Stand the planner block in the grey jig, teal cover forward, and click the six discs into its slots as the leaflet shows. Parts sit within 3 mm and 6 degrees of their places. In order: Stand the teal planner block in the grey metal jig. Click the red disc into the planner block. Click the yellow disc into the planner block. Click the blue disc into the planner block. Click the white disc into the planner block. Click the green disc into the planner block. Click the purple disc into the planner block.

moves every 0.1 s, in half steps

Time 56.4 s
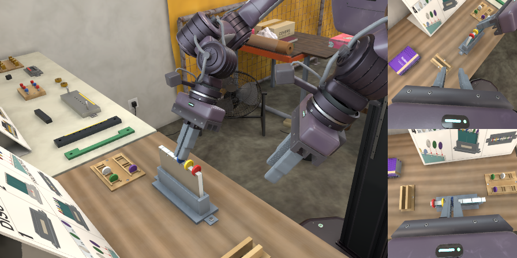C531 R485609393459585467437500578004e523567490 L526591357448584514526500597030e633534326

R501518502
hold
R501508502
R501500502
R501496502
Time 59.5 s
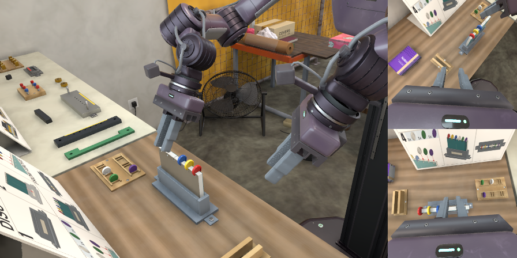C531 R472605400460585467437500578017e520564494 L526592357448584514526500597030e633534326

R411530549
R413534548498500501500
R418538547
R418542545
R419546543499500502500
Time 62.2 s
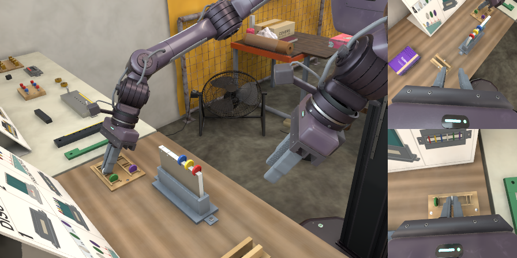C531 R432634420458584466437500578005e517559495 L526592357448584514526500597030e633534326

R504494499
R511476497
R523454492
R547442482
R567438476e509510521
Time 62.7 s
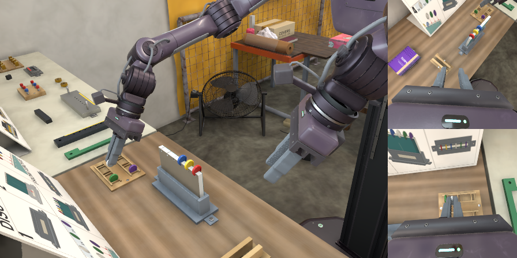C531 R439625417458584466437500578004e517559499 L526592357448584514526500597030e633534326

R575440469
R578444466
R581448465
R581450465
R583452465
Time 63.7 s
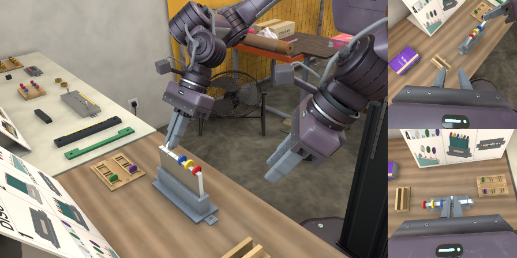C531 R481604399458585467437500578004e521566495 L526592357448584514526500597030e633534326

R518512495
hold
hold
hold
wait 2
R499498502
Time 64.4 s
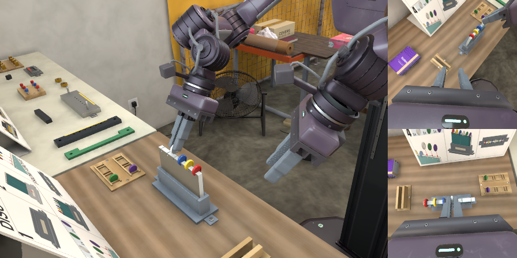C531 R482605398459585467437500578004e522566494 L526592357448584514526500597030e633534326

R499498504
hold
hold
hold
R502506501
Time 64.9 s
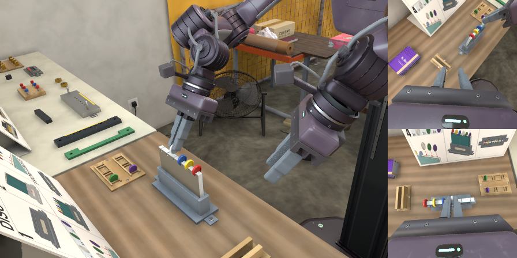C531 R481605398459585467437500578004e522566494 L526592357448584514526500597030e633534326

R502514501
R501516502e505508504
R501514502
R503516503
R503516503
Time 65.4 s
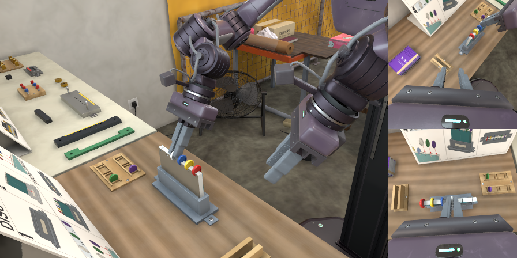C531 R481609398458584466437500578004e523568496 L526592357448584514526500597030e633534326

R501512502
hold
R501506502
R501498502
R501494502
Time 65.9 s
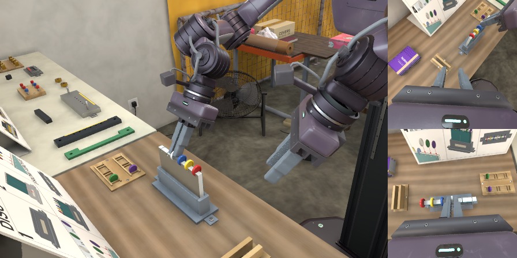C531 R481609398458584466437500578004e523568496 L526592357448584514526500597030e633534326

R501490502
hold
R504492501
hold
hold
hold
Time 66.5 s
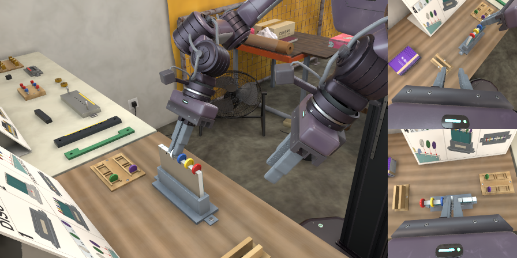C531 R481608398459585467437500578004e523568495 L526592357448584514526500597030e633534326

R501502502
R501506502
hold
hold
hold
R501500502500500500513
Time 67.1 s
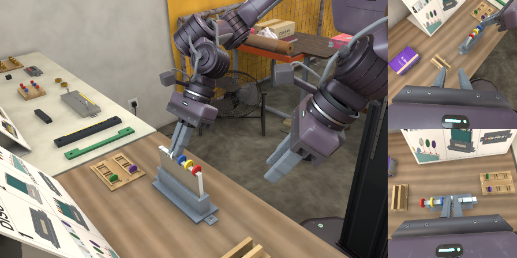C531 R481609398459585467437500578004e523568496 L526592357448584514526500597030e633534326

hold
hold
hold
R501494502
R497476503
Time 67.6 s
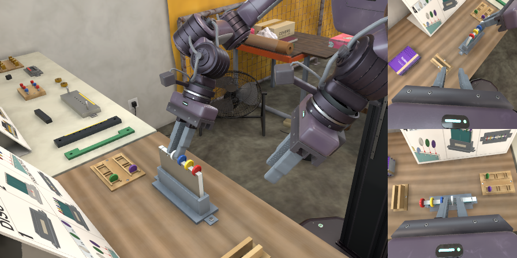C531 R481609399459585467437500578017e523568496 L526592357448584514526500597030e633534326

R488456505
R460454516
R428464525
R412486533
R407506534
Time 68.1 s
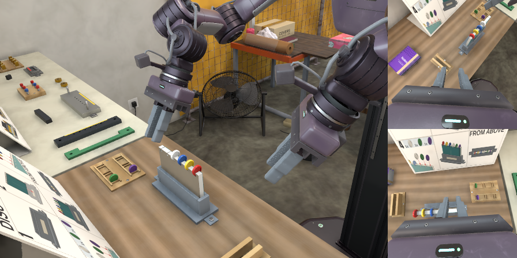C531 R467601403459585467437500578017e519562496 L526592357448584514526500597030e633534326

R410522532498500501500
R416534530
R425550529
R435564523
R449580519
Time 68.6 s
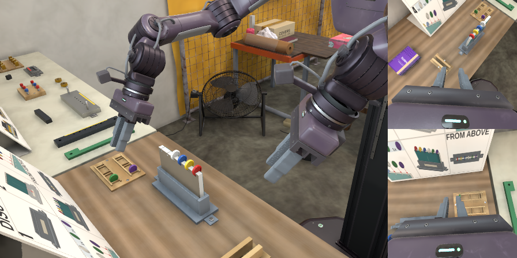C531 R445613411459585466437501578017e516558498 L526592357448584514526500597030e633534326

R465586513e507514475
R483578508e511518476
R495564503
R502548501
R504532501
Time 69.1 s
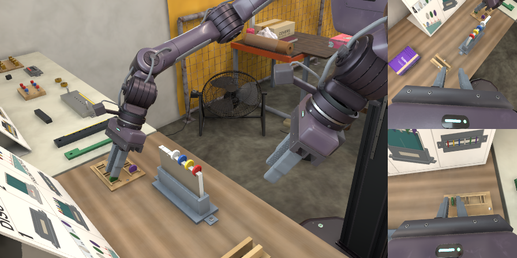C531 R439632412459584466437500578017e518562493 L526592357448584514526500597030e633534326

R504516501
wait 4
R503498503500500500483
hold
hold
hold
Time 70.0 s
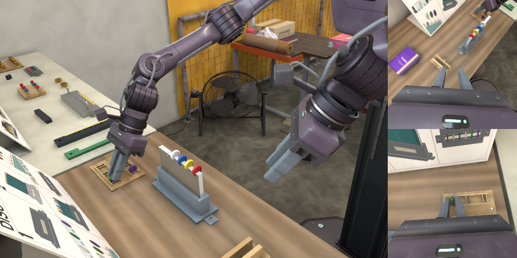C531 R439634412459584466437500578005e519562493 L526592357448584514526500597030e633534326

hold
hold
R502492501
R504468501
R508440500
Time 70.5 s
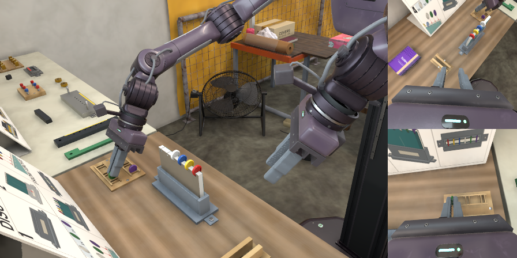C531 R439630412458584466437500578004e518562494 L526592357448584514526500597030e633534326

R520418497
R533404495
R553406490
R571420485
R587438481e507512496
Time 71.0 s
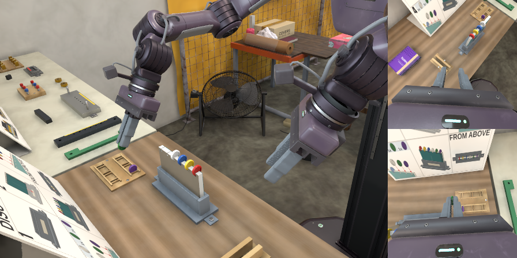C531 R452607409458584466437500578004e517560500 L526592357448584514526500597030e633534326

R598454478
R605476476
R602492477
R580510481
R551520490502500499500
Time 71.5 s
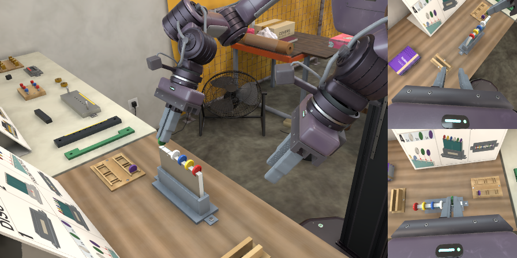C531 R476603404458584466437500578004e521565499 L526592357448584514526500597030e633534326

R524514496
hold
hold
hold
R504508501
R504516501
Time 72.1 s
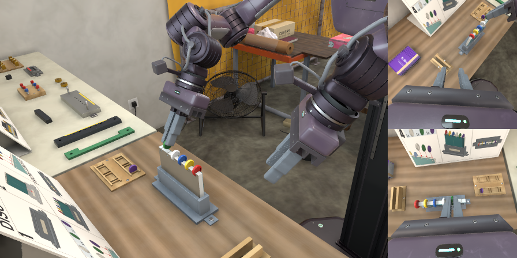C531 R478605403459585467437500578004e522566498 L526592357448584514526500597030e633534326

R501518502
R499514502
R502516501
R504518501
R504512501
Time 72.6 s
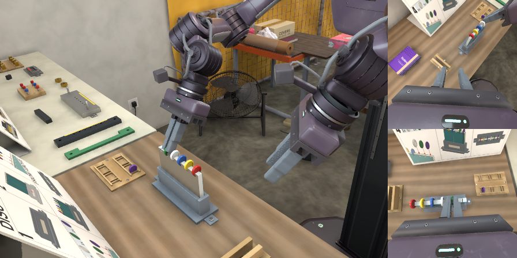C531 R477609403458584467437500578004e523567500 L526591357448584514526500597030e633534326

hold
R502506501501498498500
R502498501
R502494501
R502490501
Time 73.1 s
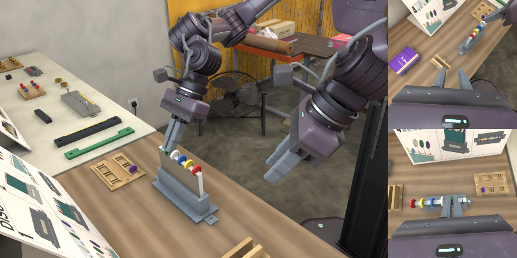C531 R477609403459585467437500577004e523567500 L525592357448584514526500597030e633534326

hold
R504490501
hold
hold
hold
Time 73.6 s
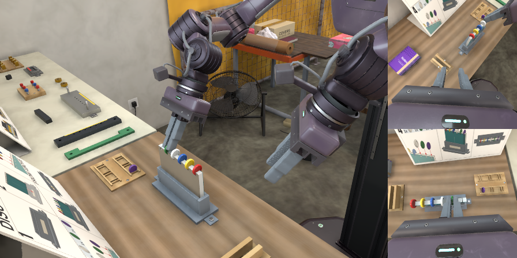C531 R478608403459585466437500577004e522567500 L526592357448584514526500597030e633534326

R501504502
R501508502
hold
hold
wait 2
R502500501
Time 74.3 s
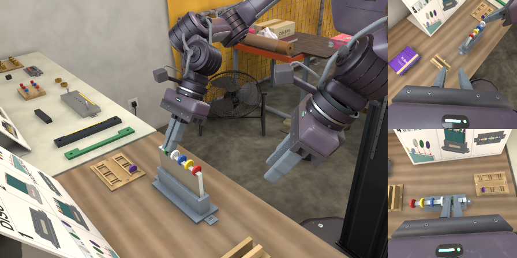C531 R477609403459585466437500577004e523567500 L526592357448584514526500597030e633534326

R502500501500500500513
hold
hold
hold
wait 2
R499486504
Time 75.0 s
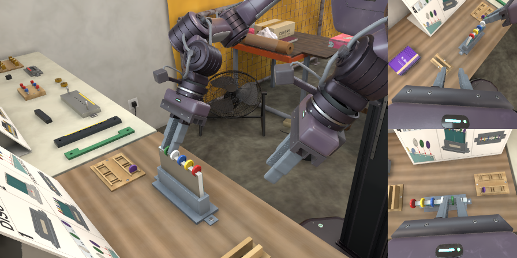C531 R478610403459585466437500577017e523567500 L526592357448584514526500597030e633534326

R491462508e496496486
R469464522
R440494541
R422526555
R422548555
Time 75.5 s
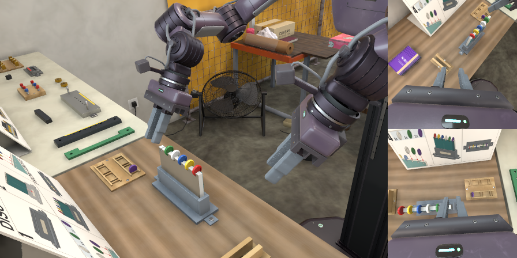C531 R466607411459585467437500577017e521564504 L526592357448584514526500597030e633534326

R429564551
R438576543
R454580531500500500500
R474576520
R489564509
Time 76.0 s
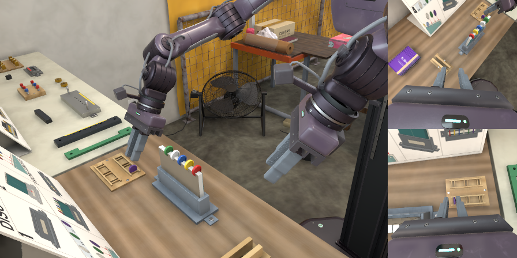C531 R450627421459585467437500577017e522564508 L526592357448584514526500597030e633534326

R499546504
R504526501
hold
R502500501
hold
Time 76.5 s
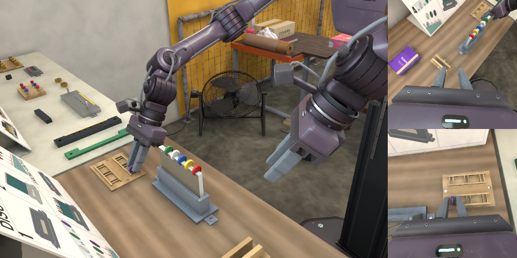C531 R450635421459585467437500577017e523565507 L526592357448584514526500597030e633534326

R502498501
hold
hold
hold
hold
R502498501500500500483
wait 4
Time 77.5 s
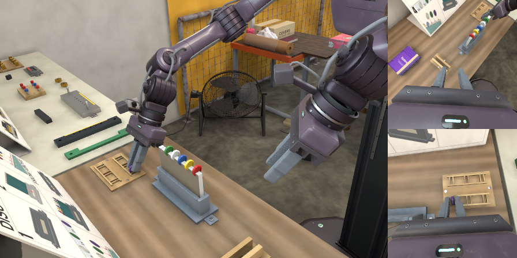C531 R450635421459585467437500577013e522565507 L526592357448584514526500597030e633534326

hold
R504496501
R504478501
R506452500e498496499
R519428491
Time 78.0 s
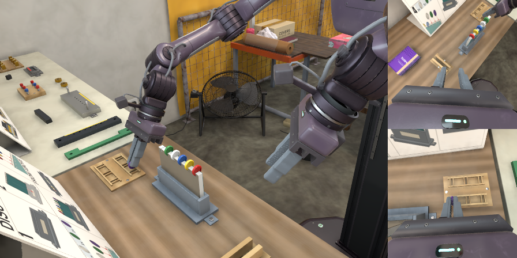C531 R450631421459585467437500577004e522565508 L525592357448584514526500597030e633534326

R536416483
R549414474
R561420469
R571434464
R574446461
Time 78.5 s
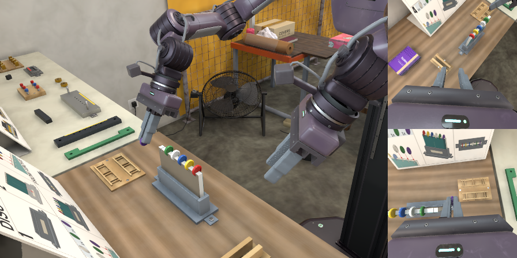C531 R462610415459585466437500577004e521564507 L526592357448584514526500597030e633534326

R561470468
R544492477
R524502488
R511502497
hold
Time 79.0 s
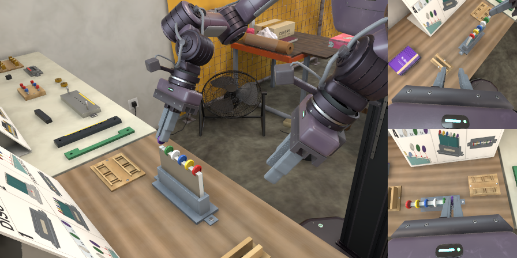C531 R474605408459585467437500577004e522565502 L526592357448584514526500597030e633534326

hold
R501508502
R501516502
R501518502500502500500
R501516502
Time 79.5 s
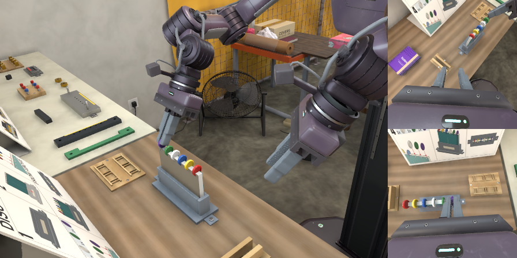C531 R474608408459585467437500578004e522566503 L526592357448584514526500597030e633534326

R501516502
R503520503
R504514501
hold
R502508501e503508490
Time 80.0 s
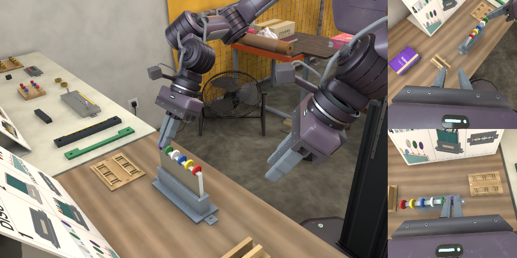C531 R474610408458584466437500578004e523566504 L526591357448584514526500597030e633534326

R502500501
R502496501
R502492501
R502490501
hold
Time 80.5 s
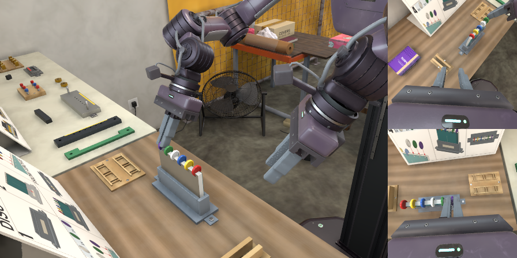C531 R474609408459585467437500578004e523567503 L525592357448584514526500597030e633534326

hold
hold
R502502501
R502506501
R504506501
